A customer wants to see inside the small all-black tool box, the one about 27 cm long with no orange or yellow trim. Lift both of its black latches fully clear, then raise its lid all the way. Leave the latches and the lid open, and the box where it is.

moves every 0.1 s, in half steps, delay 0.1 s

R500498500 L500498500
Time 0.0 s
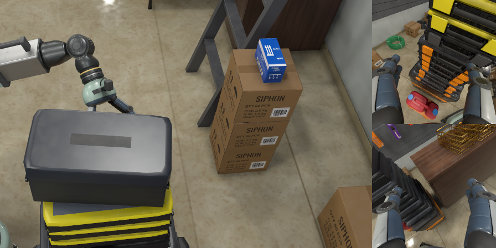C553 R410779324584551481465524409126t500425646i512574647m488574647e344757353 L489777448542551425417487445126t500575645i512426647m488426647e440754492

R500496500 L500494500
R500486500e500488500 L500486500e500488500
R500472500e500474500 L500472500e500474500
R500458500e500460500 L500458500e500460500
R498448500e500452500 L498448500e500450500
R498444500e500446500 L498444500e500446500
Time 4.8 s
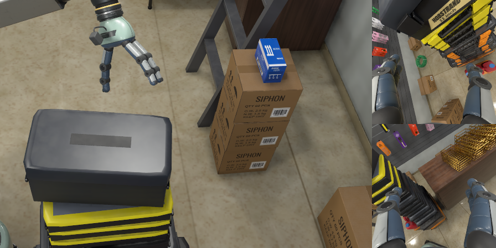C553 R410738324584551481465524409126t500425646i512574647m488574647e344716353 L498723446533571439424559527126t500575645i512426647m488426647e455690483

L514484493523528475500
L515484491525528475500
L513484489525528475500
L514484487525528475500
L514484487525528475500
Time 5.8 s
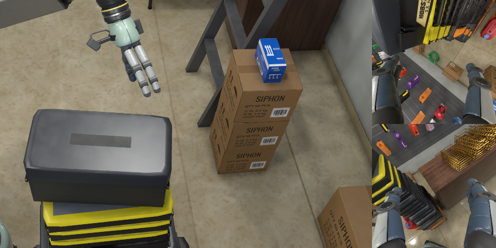C553 R410738324584551481465524409126t500425646i512574647m488574647e344716353 L504717442538579452471559575126t500575645i512426647m488426647e459680472

L514490477524528477500
L512492478519522482500
L508494484514516487500
L502502490508508494500
L499508496
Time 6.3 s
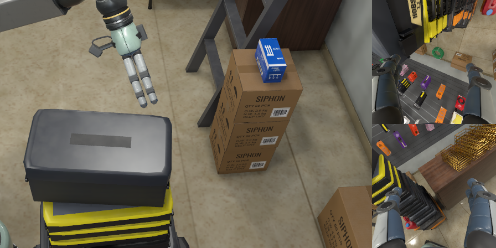C553 R411738324584551481465524409126t500425646i512574647m488574647e344716353 L507715437542581459498547588126t500575645i512426647m488426647e460678466

hold
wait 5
L500498500
hold
hold
L502504490500502500500
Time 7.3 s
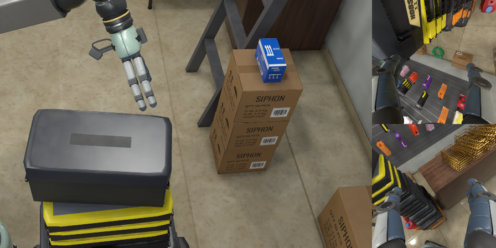C553 R410738324584551481465524409126t500425646i512574647m488574647e344716353 L507717436542581459499546589126t500575645i512426647m488426647e460679465

L504512483
L504520483
L502522490
L499520498
L498516500
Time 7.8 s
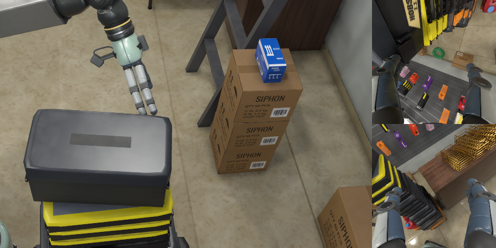C553 R411738324584551481465524409126t500425646i512574647m488574647e344716353 L508720434542581459500546589126t500575645i512426647m488426647e461682463

L498510500
hold
L500504498i500503501
L500502498502502499500i500504502
Li500505502
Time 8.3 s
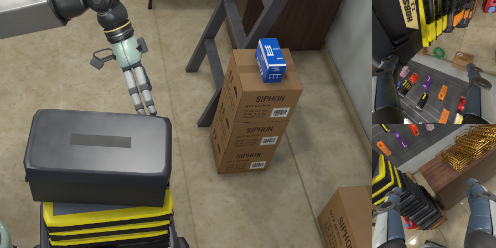C553 R410738324584551481465524409126t500425646i512574647m488574647e344716353 L508722434542580458500546589126t500575645i512423645m488426647e460684463

Li500506502
Li500506503
L498506500i500507503
L500510500
L499512504i500508503
L500510508
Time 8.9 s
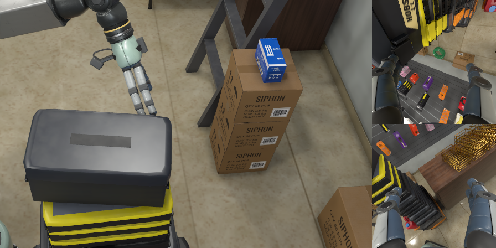C553 R410738324584551481465524409126t500425646i512574647m488574647e344716353 L508722434543580458500547588126t500575645i512422645m488426647e460684464

L500508510i500511504
L501504513i500512505
L500502518i500514505
L500500523i500515506
L500504525i500515505
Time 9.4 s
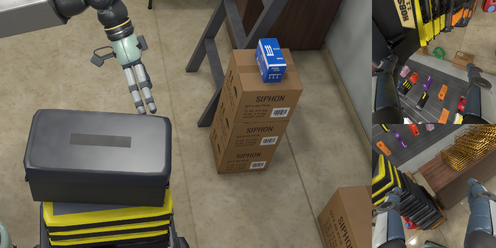C553 R410738324584551481465524409126t500425646i512574647m488574647e344716353 L508722437542580458500547588126t500575645i512424646m488426647e460685466

L500512523
L501518521i500504501
L501524521i500499500
L500524516i500495499
L499524512i500492498
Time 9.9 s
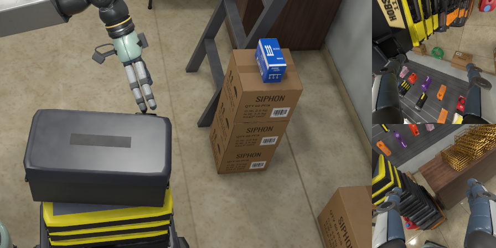C553 R410738324584551481465524409126t500425646i512574647m488574647e344716353 L508725442542581458501546589126t500575646i512435649m488426647e460687470

Li500493498
L500508502i500496498
Li500498499
hold
L499500498502500500500i500499499
hold
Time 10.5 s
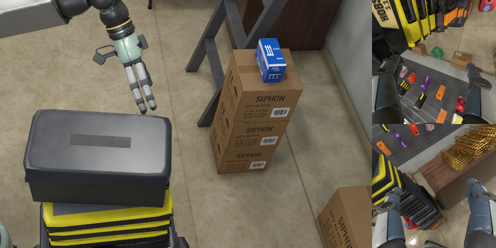C553 R410738324584551481465524409126t500425646i512574647m488574647e344716353 L508729444543580458500546589126t500575645i512425646m488426647e460690472

L493492504501502502500
L484480508503502505500
L460460504504504507500
L434446494504504509500i500501501
L412444482504504509500
L403452476504504509500
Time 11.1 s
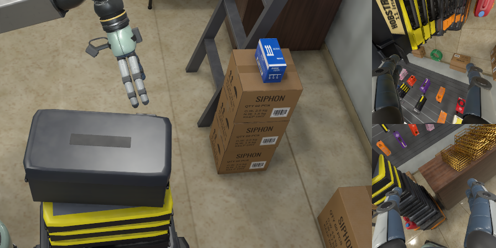C553 R411738324584551481465524409126t500425646i512574647m488574647e344716353 L502723444538583459500544590126t500575645i512425646m488426647e456684472

L397464474504504509500
L395472474504506509500
L392482477503506511500
L394488480501506511500
L411496484502504509500
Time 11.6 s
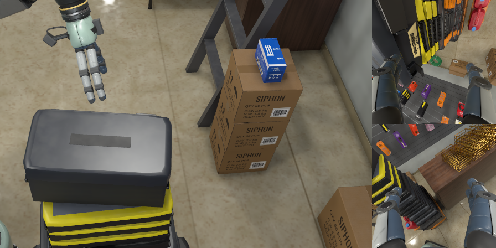C553 R410738324584551481465524409126t500425646i512574647m488574647e344716353 L479715439532586460500542591126t500575645i512426647m488426647e439677467

L435500490502504509500
L464506495
L484510498
L496510499
hold
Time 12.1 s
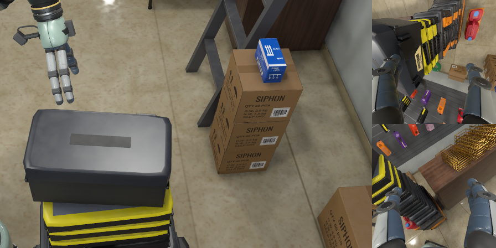C553 R410738324584551481465524409126t500425646i512574647m488574647e344716353 L465716437526588461500541591126t500575645i512426647m488426647e430677465

hold
hold
L500504490
L499512479
L499518481
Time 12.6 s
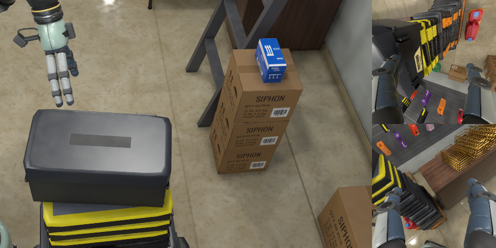C553 R410738324584551481465524409126t500425646i512574647m488574647e344716353 L465717436526588461500541591126t500575645i512426647m488426647e430678465

L500520490500498500500
L500518498
L500518500
hold
Li500503501
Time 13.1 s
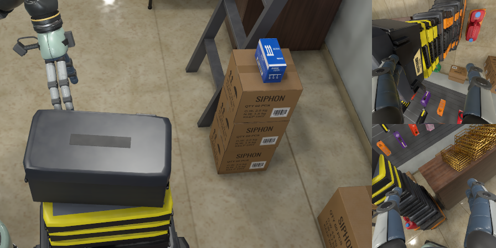C553 R410738324584551481465524409126t500425646i512574647m488574647e344716353 L465721434526588460500541591126t500575645i512422645m488426647e429682463

Li500505502
Li500506503
Li500507503
Li500508503
L500506498i500509503
L502510500i500509504
L501510504i500510504
L500508506i500511505
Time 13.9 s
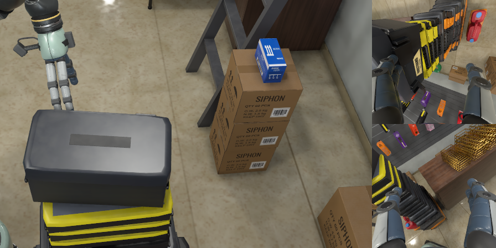C553 R410738324584551481465524409126t500425646i512574647m488574647e344716353 L465722434526588459500542591126t500575645i512422644m488426647e429683464

L501506511i500513505
L501504513i500515506
L502502517i500517506
L501500521i500518507
L500506525i500517506
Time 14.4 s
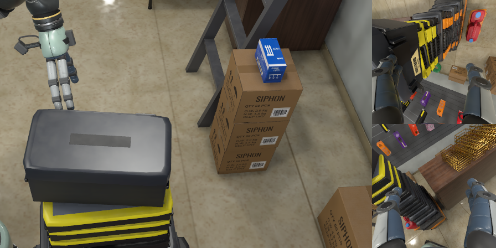C553 R410738324584551481465524409126t500425646i512574647m488574647e344716353 L465722436526587459500542591126t500575645i512422645m488426646e429683466

L500512525i500512504
L500520523i500504501
L501522519i500499500
L500524516i500491497
L501524513i500490496
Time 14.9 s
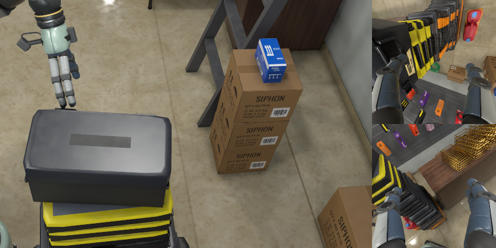C553 R410738324584551481465524409126t500425646i512574647m488574647e344716353 L465725442526588460500541591126t500575646i512437650m488426646e429685469

Li500491497
L500508502i500495498
hold
hold
hold
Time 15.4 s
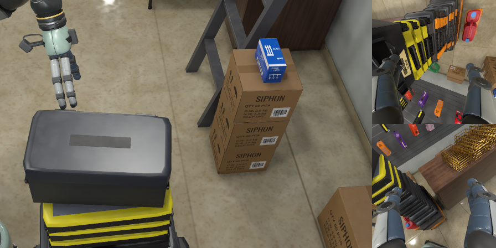C553 R410738324584551481465524409126t500425646i512574647m488574647e344716353 L465728444526588460500541591126t500575645i512424646m488426646e429688471

L503494505500500500500t500488500i500501501m500512500
L505484512496500499500i500502501
L515468508485500500500t500489500m500511500
L521454497475500500500t500493499m500510499
L526450478471500501500t500494500m500511500
L529452460469500501500t500495500m500504500
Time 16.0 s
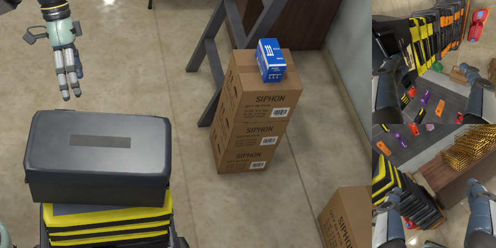C553 R410738324584551481465524409126t500425646i512574647m488574647e344716353 L468722444526584452500550587109t500560646i512426647m488443647e431686475

L531458444467500500500t500495500m500505500
L530464431467500498500t500495500
L528470422469500499500t500497500m500499500
L525476418473500500500t500499501i500508502m500505500
L523484415477500500500t500503500i500505500m500501500
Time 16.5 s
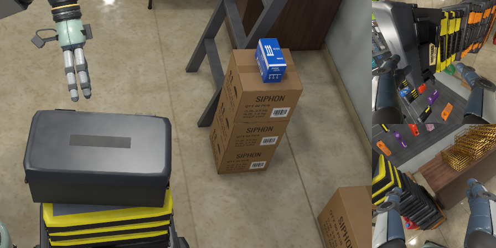C553 R410738324584551481465524409126t500425646i512574647m488574647e344716353 L474714430526570433500569572100t500554646i512426647m488447647e437684473

L519492414482500500500t500502500i500511500
L512498427488500499500t500501499i500509499
L506502444i500509499
L500502465496500499500t500499500i500510499
Lt500498500i500509500
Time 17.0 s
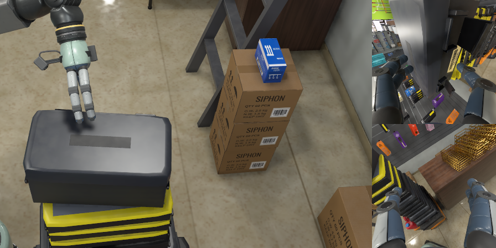C553 R410738324584551481465524409126t500425646i512574647m488574647e344716353 L478713413526563427500576565093t500555645i512442647m488449647e441687463

Lt500497500i500504500
Lt500497500i500503500m500503500
Lt500486500i500511500m500511500
L500498498t500498500i500503500m500503500
L500498485t500502500i500499500m500496500
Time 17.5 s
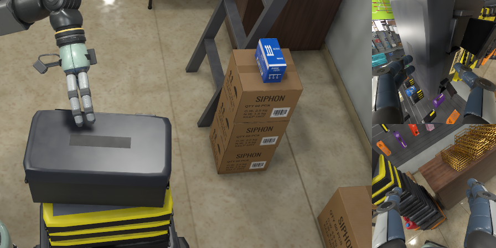C553 R410738324584551481465524409126t500425646i512574647m488574647e344716353 L478713412526562426500577564076t500547646i512453647m488455647e441687462

L497498472
L498498468
L498494475
L500486485
L500478494
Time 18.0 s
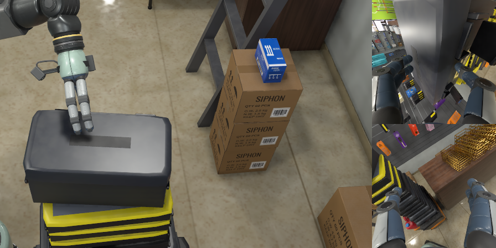C553 R410738324584551481465524409126t500425646i512574647m488574647e344716353 L477712407526562426500577564085t500552646i512450647m488449647e441687458

L499470496500498500500
L499462496499496498500
L498448491497494495500
L497438487498494493500
L497430481498492493500
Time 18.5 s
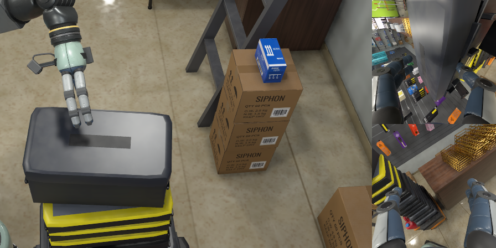C553 R410738324584551481465524409126t500425646i512574647m488574647e344716353 L477704406529561426499577564087t500553646i512450647m488449647e440681457

L499424473498490493500t500498500
L497418462496490491500
L498416452496490491500
L498420442496488491500
L498428434496488491500
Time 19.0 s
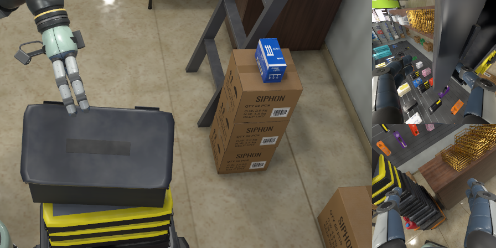C553 R410738324584551481465524409126t500425646i512574647m488574647e344716353 L477687398538558428500578562086t500552645i512450647m488449647e436668450

L496436425494488490500
L498446419494488490500
L498458417496488491500
L498468419496490491500
L497478423496492493500
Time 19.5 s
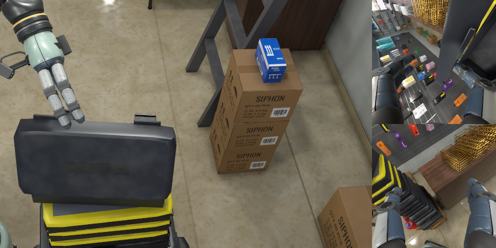C553 R410738324584551481465524409126t500425646i512574647m488574647e344716353 L477674381549553430499580560086t500552645i512450647m488449647e431659435

L498488427496492493500
L499494438498492493500
L499500446497492495500t500501500
L499502456499494496500t500501500
L499504465499496496500
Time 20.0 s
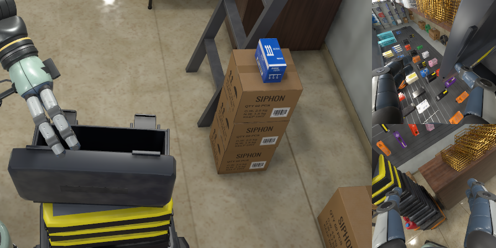C553 R410738324584551481465524409126t500425646i512574647m488574647e344716353 L477672366555549432500581558085t500552646i512450647m488449647e428658420

L498502475
L499502481499498498500
hold
hold
hold
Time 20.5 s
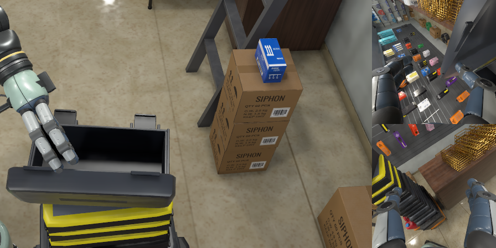C553 R410738324584551481465524409126t500425646i512574647m488574647e344716353 L477673361557547433500582558086t500552646i512450647m488449647e427660414

hold
L500506525502500500500t500512500i500488500m500488500
L501512552506500501500t500523500i500480501m500481501
L500520584510500500500i500483501
L501524603513500499500t500512499i500487499m500488499
L499528613513500499500m500494499
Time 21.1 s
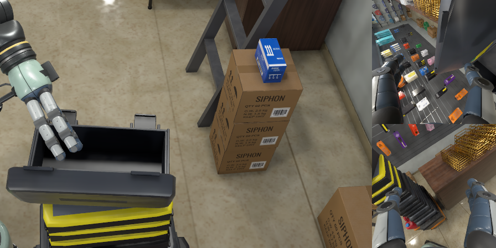C553 R410738324584551481465524409126t500425646i512574647m488574647e344716353 L477676371557550435500579561126t500574646i512431648m488431647e426661420

L500530615514500501500
L500530615514500501500
L500530617514498501500
L500530617515498500500t500499500
L500530617515500500500
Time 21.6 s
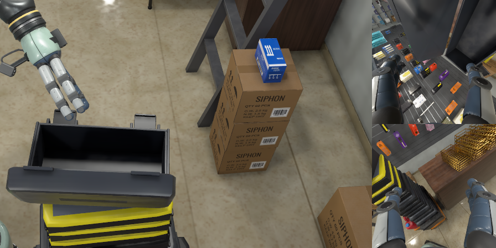C553 R410738324584551481465524409126t500425646i512574647m488574647e344716353 L477683397558556440500573568126t500576645i512426647m488426646e425665440

L500530615514500501500
L501528612514500501500
L500522593512500501500
L500516568510500500500
L499510539
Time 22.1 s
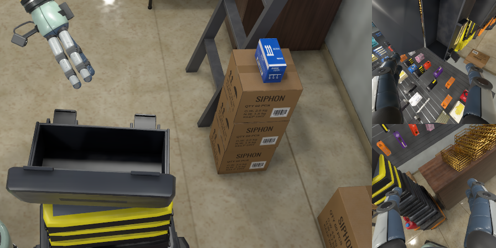C553 R410738324584551481465524409126t500425646i512574647m488574647e344716353 L477689420557561446500566575126t500575645i512426647m488426646e424668459

L500504516
hold
hold
hold
hold
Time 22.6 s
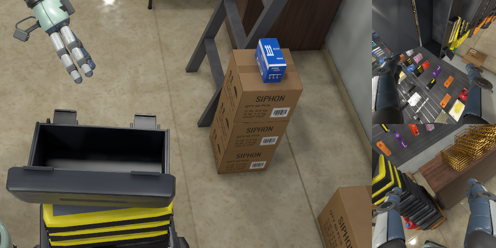C553 R410738324584551481465524409126t500425646i512574647m488574647e344716353 L476691425557563447500564577126t500575645i512426647m488426646e424669462

hold
hold
hold
hold
hold
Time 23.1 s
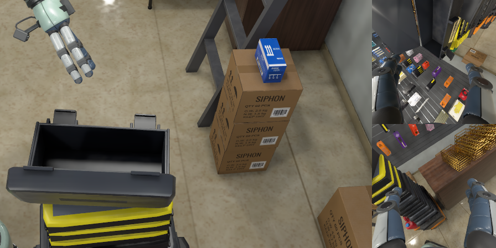C553 R410738324584551481465524409126t500425646i512574647m488574647e344716353 L476691425557563447500564577126t500575645i512426647m488426646e424669462

done
